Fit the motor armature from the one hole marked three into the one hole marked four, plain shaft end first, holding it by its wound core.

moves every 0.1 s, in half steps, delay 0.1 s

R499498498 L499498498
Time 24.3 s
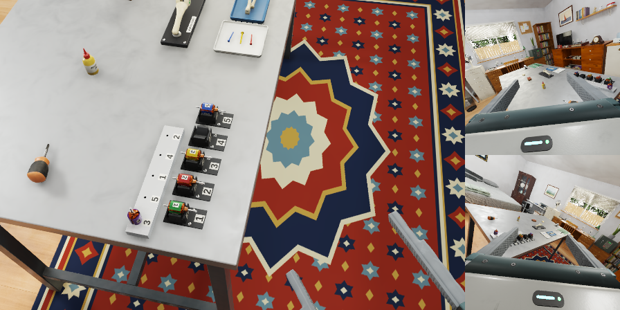C557 R527628303460507592587471540128e523687196 L349630367569507572571508430128e278681259

R494500500499498498500
R487502504497496497490
R473508513494490494500
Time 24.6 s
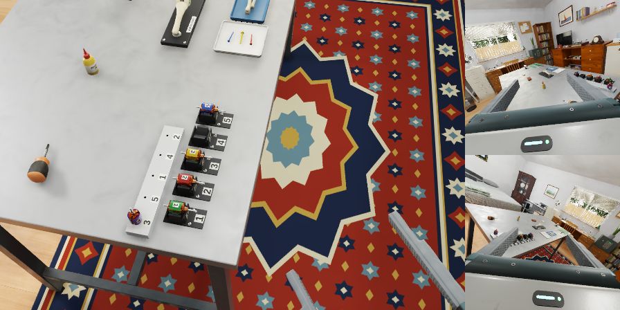C557 R527628303460507591587471540128e523687196 L349630367569507572571508430128e278681259

R457516524488484489490
R441522533483478485500
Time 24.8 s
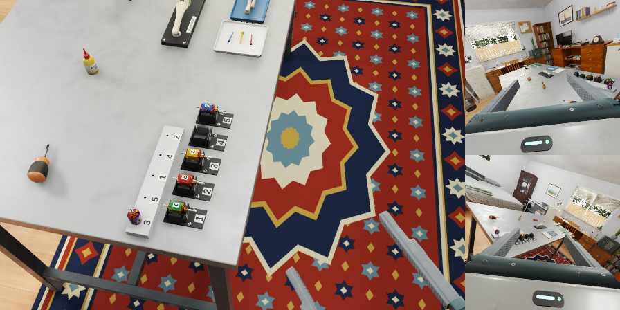C557 R525628304459508591586470542118e524687196 L349630367569507572571508430128e278681259

R427526540479472479490
R419530542476468478500
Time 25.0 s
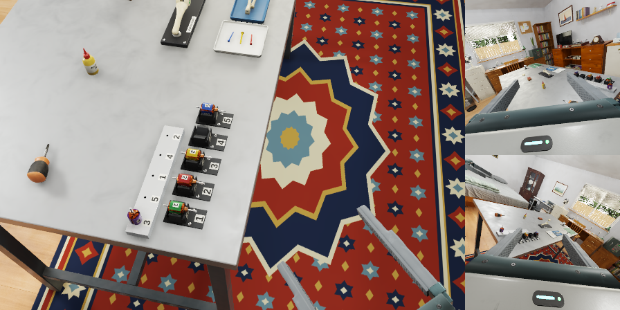C557 R521630306455513588582469547108e528684198 L349630367569507572571508430128e278681259

R415532544476468476490
R416534541474468477500
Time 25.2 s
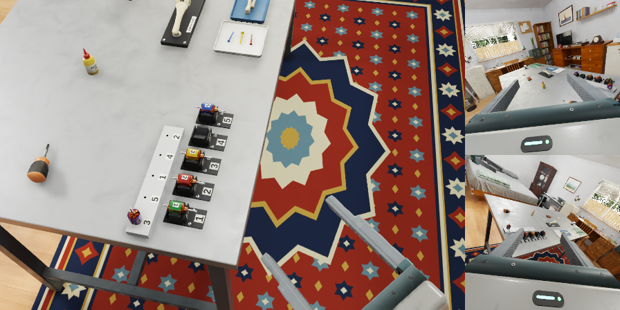C557 R513633311446525581574467559098e534679202 L349630367569507572571508430128e278681259

R416536541476468476490e556434579
R418536540476468478500e547436590
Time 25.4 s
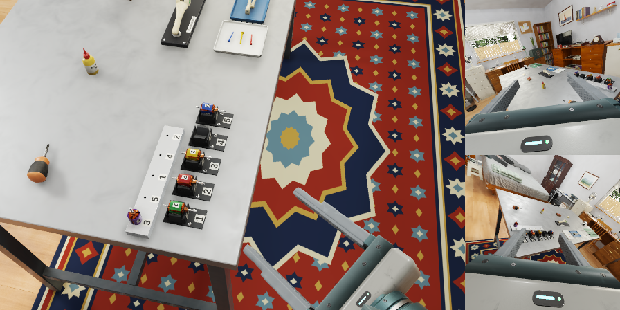C557 R505636316441535573565467568088e540673207 L349630367569507572571508430128e278681259

R418536540476466478490e534442602
R422536539476468476500e525444612
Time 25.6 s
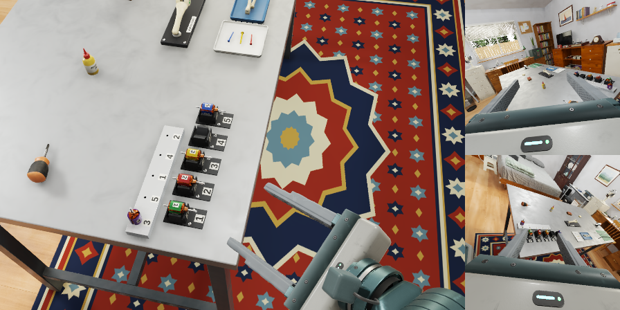C557 R500639318438542566558468575078e545668214 L349630367569507572571508430128e278681259

R422536537476468476490e508452623
R424538537476468476500e490462629
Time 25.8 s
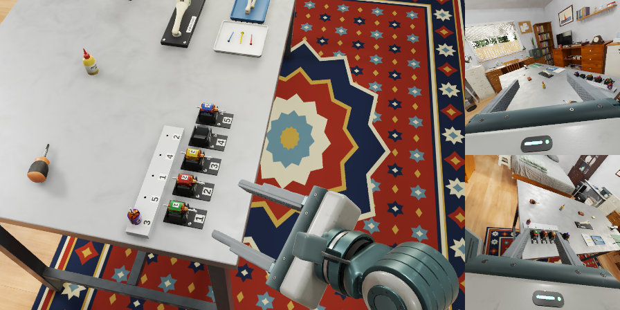C557 R491643323434553553545471584068e547663224 L349630367569507572571508430128e278681259

R424538537476468478492
R424540537476468478500
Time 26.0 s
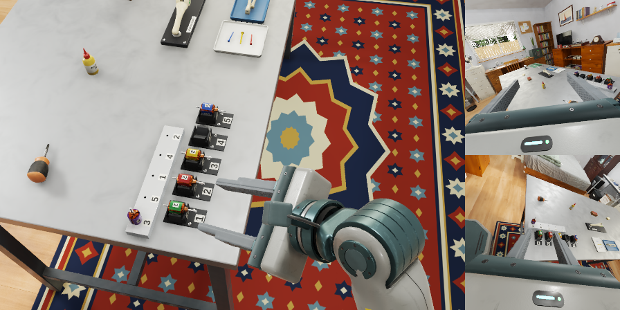C557 R484647327433561542535475590058e547659235 L349630367569507572571508430128e278681259

R425542534476468476500
R427544534476468476500
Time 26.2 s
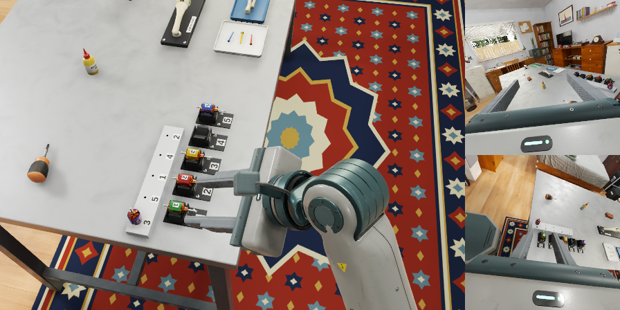C557 R478651330434569531524480595050e544657246 L349630367569507572571508430128e278681259

R430548531476468476500e448464615
R433552527478470478500e460454599
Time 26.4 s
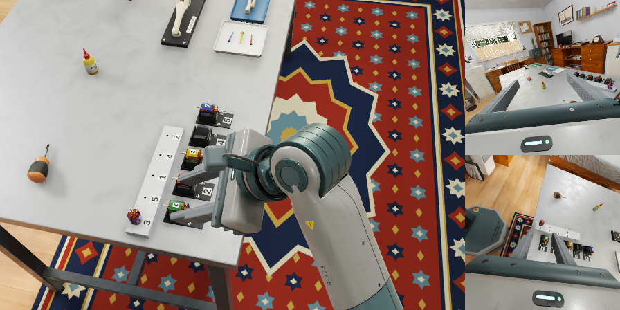C557 R471655333437575519513486598050e540654258 L349630367569507572571508430128e278681259

R442554522481472481500e467452582
R453552517487480485500e468472558
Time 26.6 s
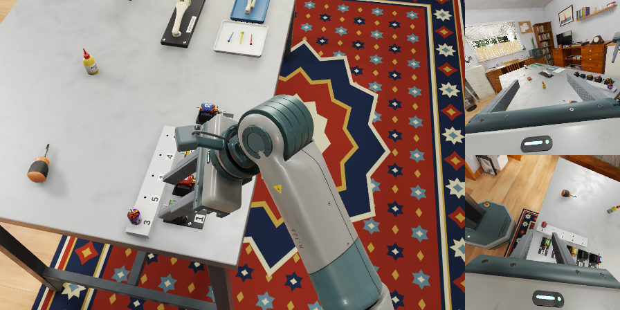C557 R465659336441580506502494600050e536651267 L349631367569507572571508430128e278681259

R464548513
R475538508
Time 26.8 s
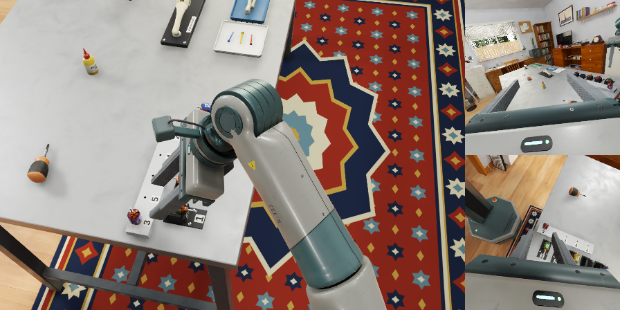C557 R460664338445583498494499600050e533647273 L349631367569507572571508430128e278681259

R486526502
R494514500
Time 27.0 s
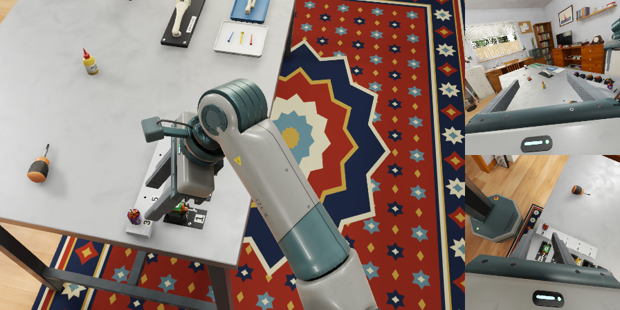C557 R458668339446584496493500600050e531648275 L349631367569507572571508430128e278681259

hold
R499502498
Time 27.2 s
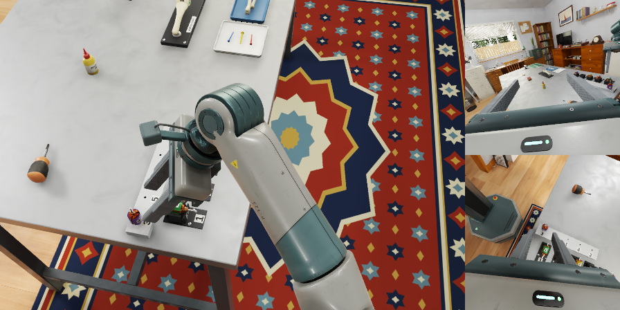C557 R457670340446584496493500600050e531649274 L349630367569507572571508430128e278681259

hold
hold
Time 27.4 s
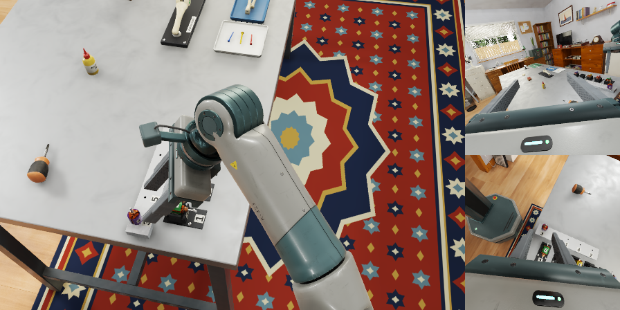C557 R457671340446584497493500600050e531649274 L349631367569507572571508430128e278681259

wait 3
R501496497
R501496496
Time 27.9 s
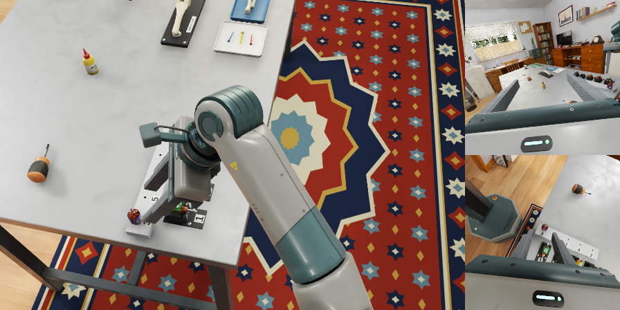C557 R457671340446584497493500600050e531649274 L349631367569507572571508430128e278681259

hold
hold
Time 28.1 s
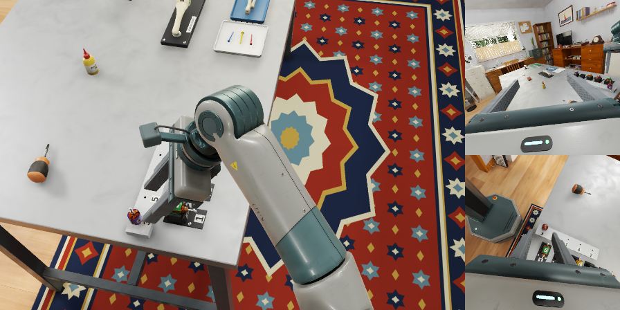C557 R457670339446584497493500600050e531649274 L349631367569507572571508430128e278681259

hold
R496504501
R489512506500500500496
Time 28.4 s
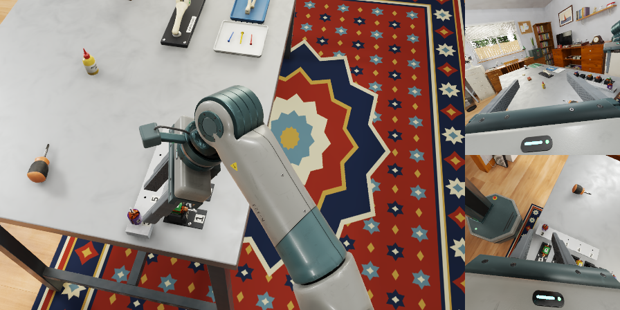C557 R457670339446584497493500600050e531649274 L349631367569507572571508430128e278681259

R479528507
R469544508500500500493
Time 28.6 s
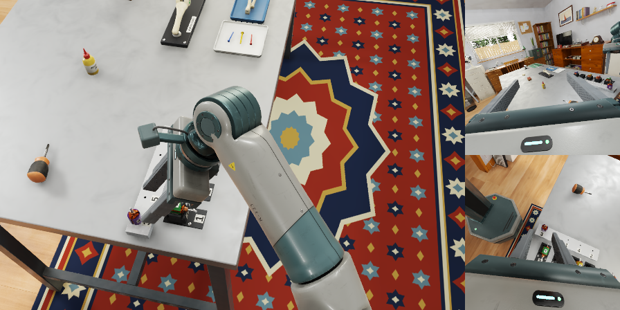C557 R456672340446584497493500600050e530650274 L349630367569507572571508430128e278681259

R463554503
R460558500
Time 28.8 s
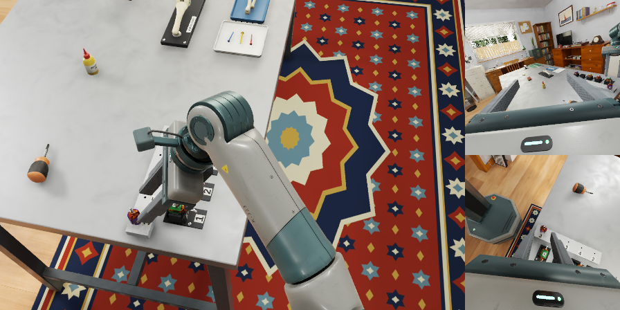C557 R454675341446584496493500600043e529651275 L349631367569507572571508430128e278681259

R465554496
R472544496
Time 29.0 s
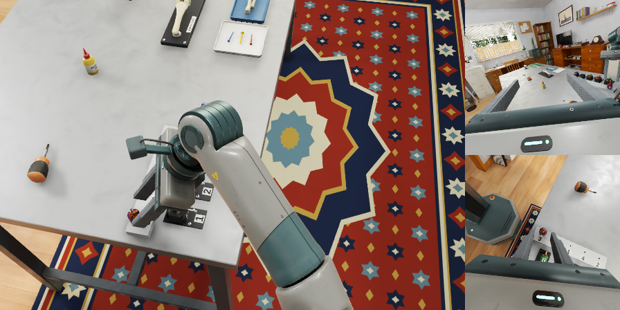C557 R449681341446584496493500600043e526654275 L349631367569507572571508430128e278681259

R482530497
R489516497
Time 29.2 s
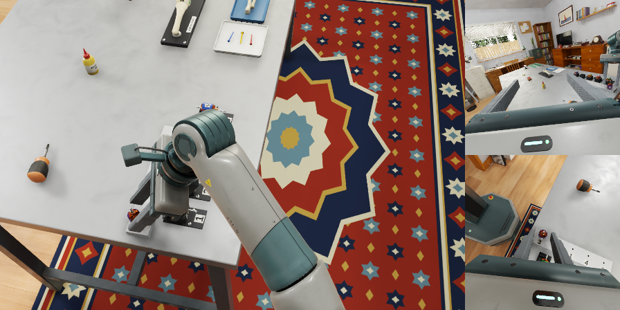C557 R447685341446584496493500600043e525656275 L349631367569507572571508430128e278681259

R495506497
R497502499
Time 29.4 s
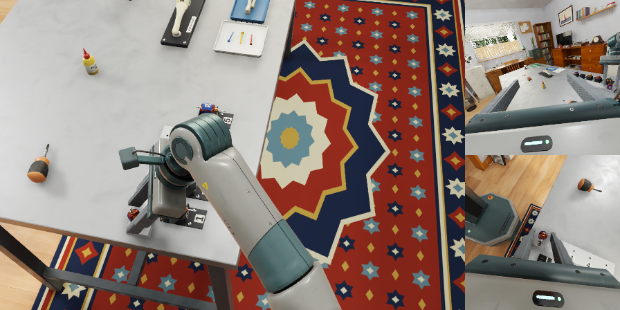C557 R446687341446584496493500600043e524658274 L349631367569507572571508430128e278681259

hold
R501500497500500500460
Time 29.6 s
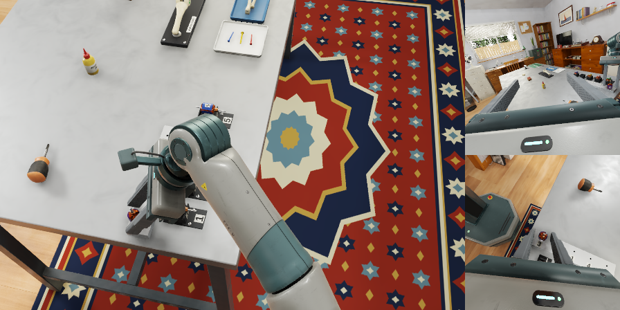C557 R446687341446584496493500600043e524658274 L349630367569507572571508430128e278681259

R501498497500500500460
R501498497500500500468
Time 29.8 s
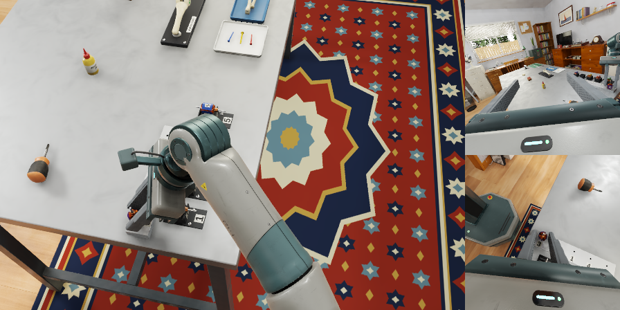C557 R446687341446584496493500600031e524658274 L349631367569507572571508430128e278681259

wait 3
R501492497
R501486497
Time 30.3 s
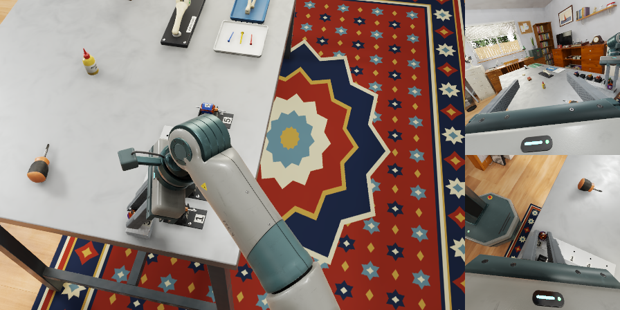C557 R446687341446584496493500600022e524658274 L349631367569507572571508430128e278681259

R501476497
R501470502
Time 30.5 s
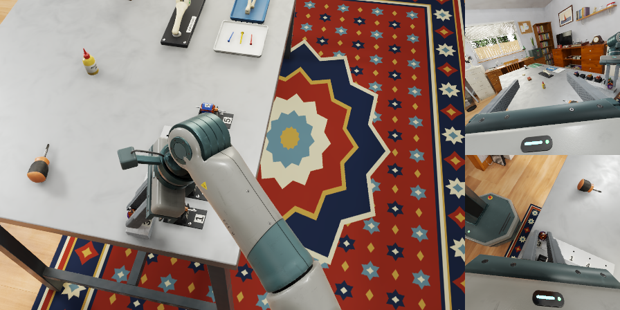C557 R446686341446584496493500600022e524657275 L349631367569507572571508430128e278681259

R504466518
R508468539
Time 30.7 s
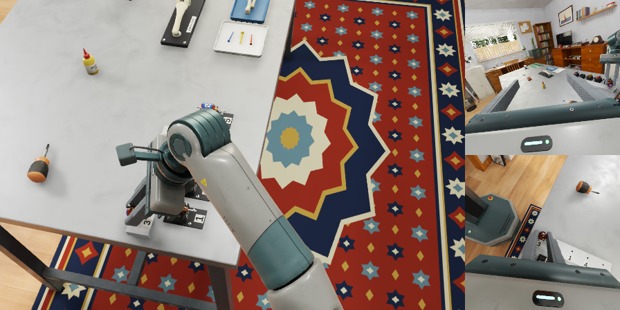C557 R446683341446584496493500600022e524656275 L349630367569507572571508430128e278681259

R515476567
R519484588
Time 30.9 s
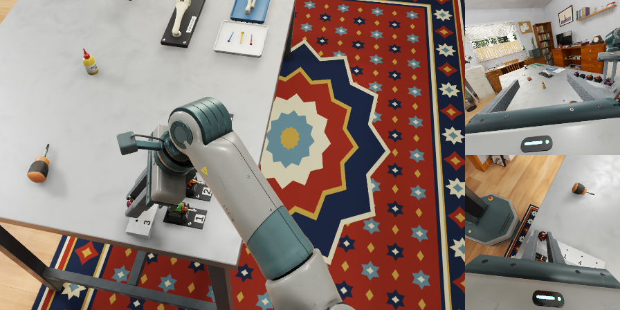C557 R446681344446584496493500600022e523654278 L349630367569507572571508430128e278681259

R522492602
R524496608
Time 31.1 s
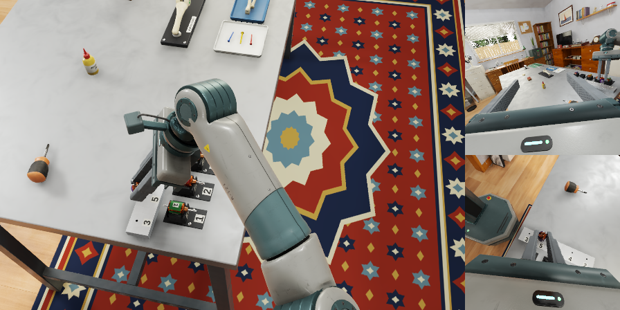C557 R448680353446584495493501600022e521651282 L349631367569507572571508430128e278681259

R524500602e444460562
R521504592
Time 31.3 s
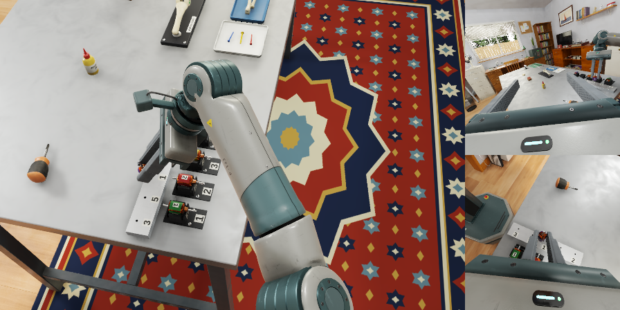C557 R450680363446584495492501600022e516647288 L349631367569507572571508430128e278681259

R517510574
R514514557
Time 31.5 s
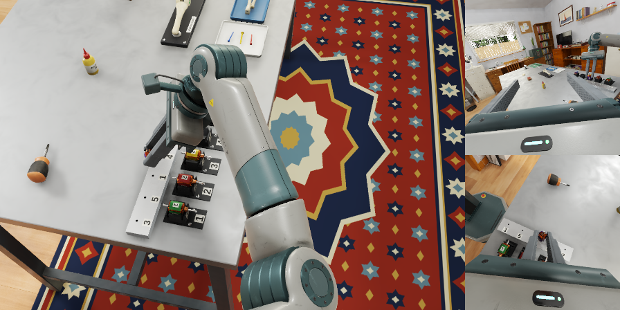C557 R452680371445584495493501600022e512644293 L349631367569507572571508430128e278681259

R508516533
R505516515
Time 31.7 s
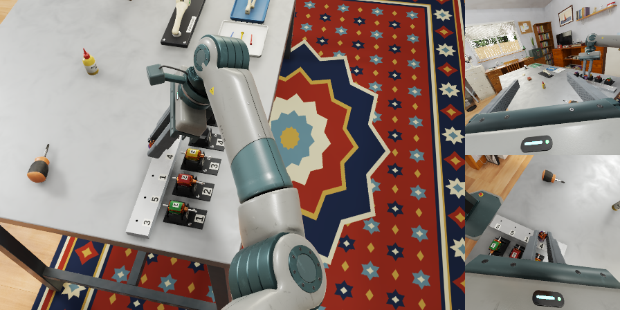C557 R453682376446584495493501600022e508641296 L349631367569507572571508430128e278681259

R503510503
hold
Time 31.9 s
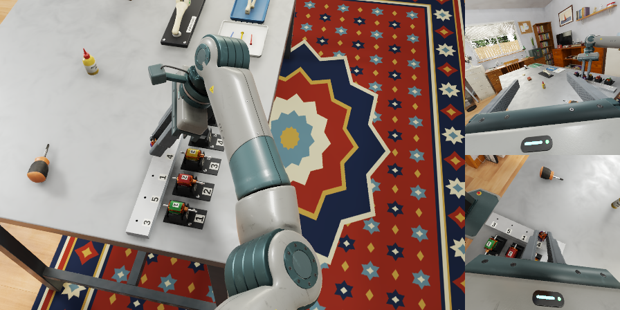C557 R453683377446584496493500600022e507640297 L349631367569507572571508430128e278681259

R501500497
hold
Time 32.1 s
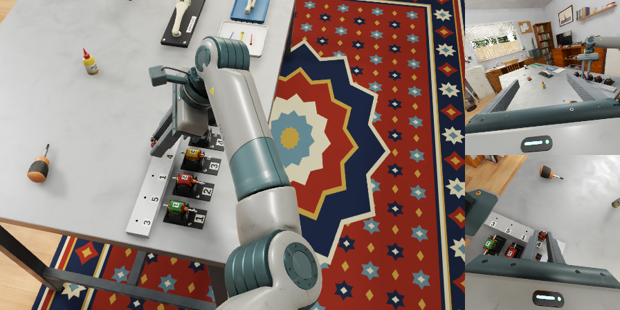C557 R454684377446584496493500600022e507641297 L349631367569507572571508430128e277681259

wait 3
R499496498501500502500
R499496498499500504500
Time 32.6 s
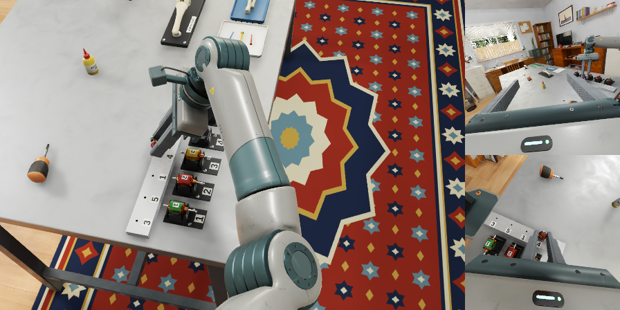C557 R453684377446584496493500600022e506641297 L349631367569507572571508430128e277681259

R501496497499500511500
R501494497500500515500
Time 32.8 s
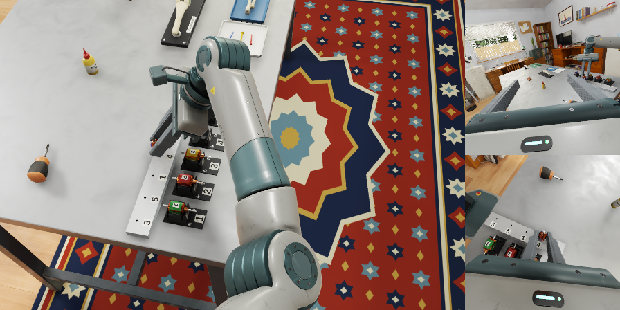C557 R453683378445583496493500600022e506641297 L349631367569507572571508430128e278681259

R503496497499500517500
R501498496499500517500
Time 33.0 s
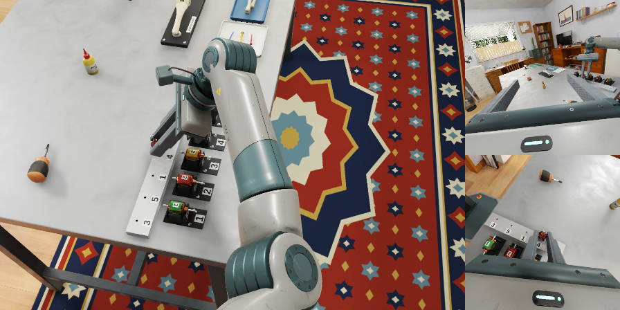C557 R453683378441581496493500600022e507641297 L349631367569507572571508430128e278681259

R501500496498500513500
R499500498499500511500
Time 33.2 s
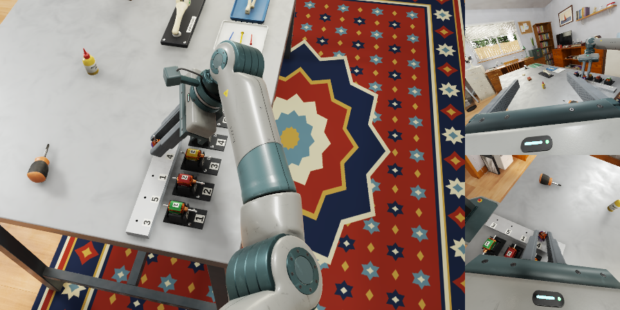C557 R454683377438578496493500600022e507642297 L349631367569507572571508430128e278681259

R499498498
R499498498501500504500
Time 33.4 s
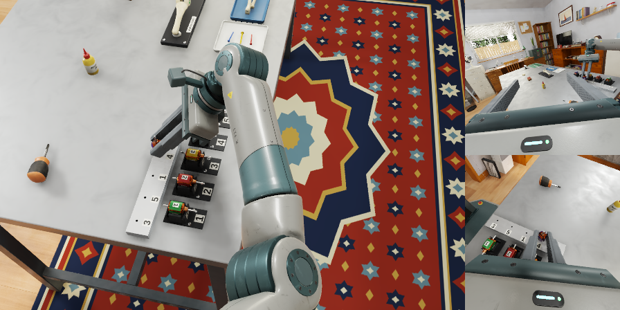C557 R453683377435576495493500600022e507643296 L349631367569507572571508430128e278681259

hold
hold
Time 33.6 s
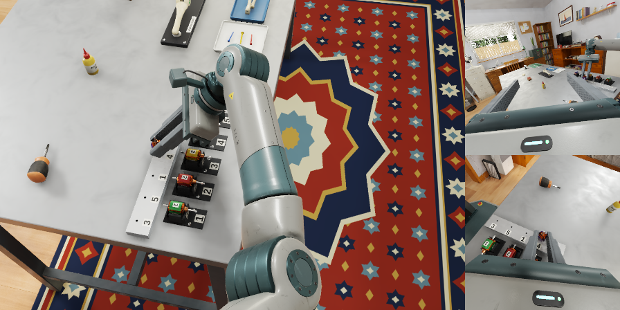C557 R453684377434575495493500600022e507643296 L349631367569507572571508430128e278681259

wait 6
R501500497
R501502497
R501506497
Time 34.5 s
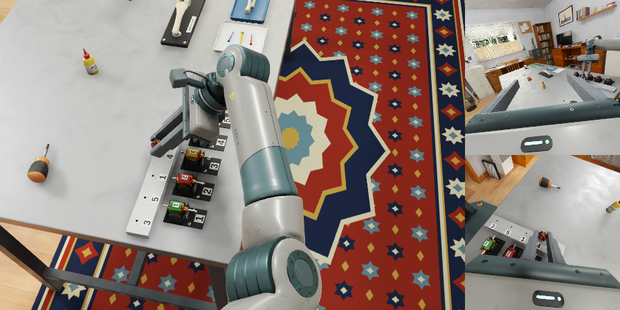C557 R453683377434575496493500600022e507643296 L349631367569507572571508430128e278681259

R501508496
R501510496
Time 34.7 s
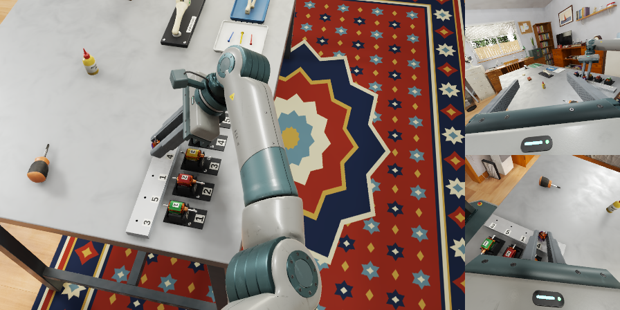C557 R453684377434575496493500600022e507643296 L349631367569507572571508430128e278681259

R501512497
R501512497
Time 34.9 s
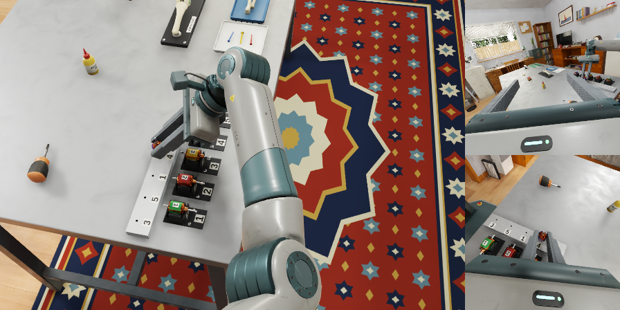C557 R453685377434575496493500600022e507644296 L349631367569507572571508430128e278681259

R501510497
R501506497
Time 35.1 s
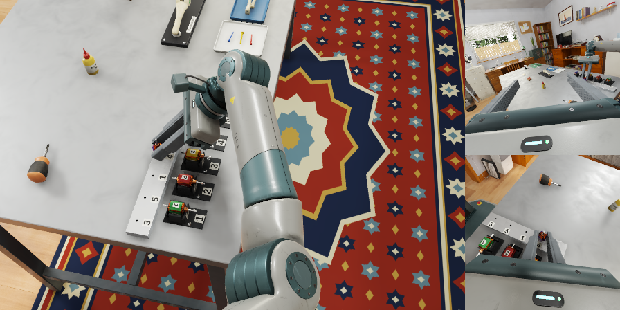C557 R453686377434575496493500600021e506644296 L349631367569507572571508430128e278681259

hold
hold
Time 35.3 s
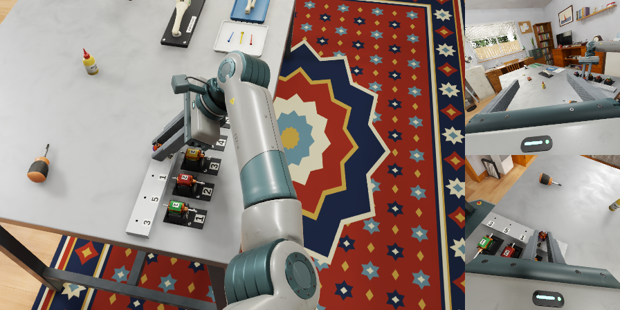C557 R453687377434575496493499600021e506644296 L349630367569507572571508430128e278681259

R501502497500500500513
R501500497
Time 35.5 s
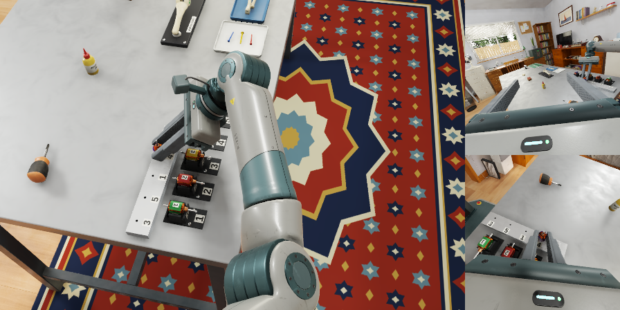C557 R453687377434575496493499600021e506644296 L349630367569507572571508430128e278681259

R499496498500500500515
hold
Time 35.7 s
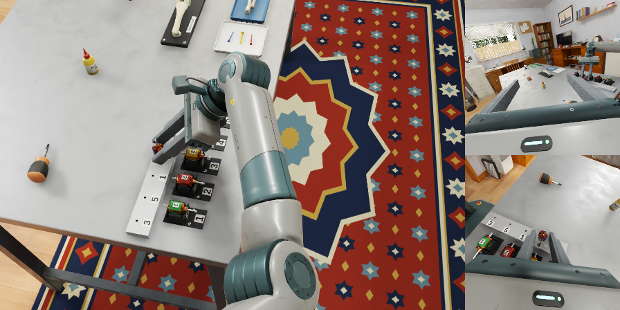C557 R453687377434575496493500600034e506645296 L349631367569507572571508430128e278681259

R503492497
R510488497
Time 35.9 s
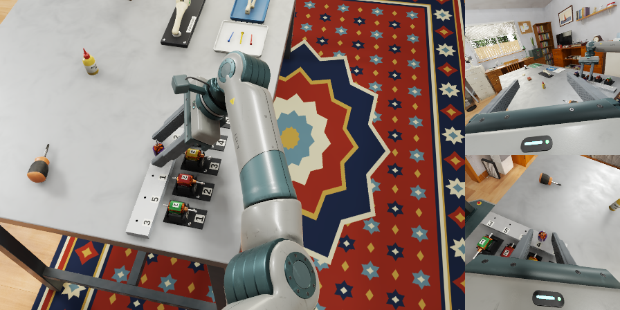C557 R453687378434575496493500600050e506644296 L349631367569507572571508430128e278681259

R518476498
R534456500
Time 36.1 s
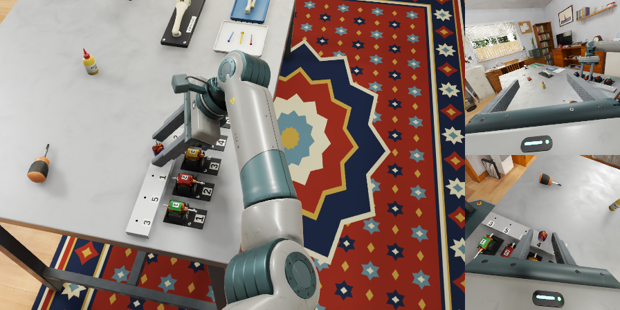C557 R454687377434575496493500600050e506644296 L349631367569507572571508430128e278681259

R549434501
R564410503
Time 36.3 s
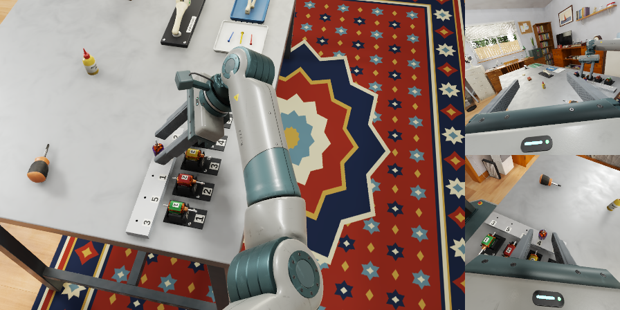C557 R455685377434575495493500600050e508643296 L349631367569507572571508430128e278681259

R568398502
R557406501
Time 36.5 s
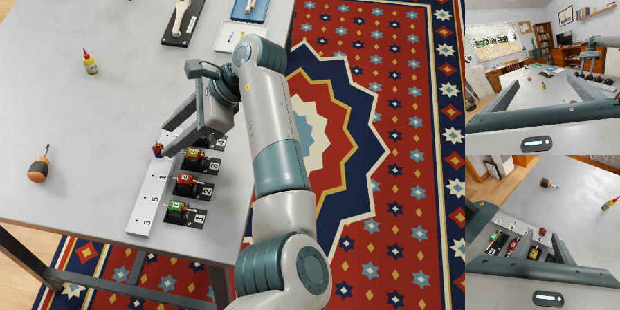C557 R461677378434575496493500600050e510638296 L349631367569507572571508430128e278681259

R542426499
R525456498
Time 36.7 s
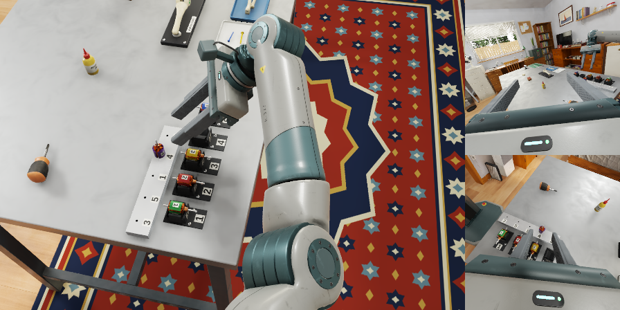C557 R466670378434575496493499600050e513633297 L349630367569507572571508430128e278681259

R512476498
hold
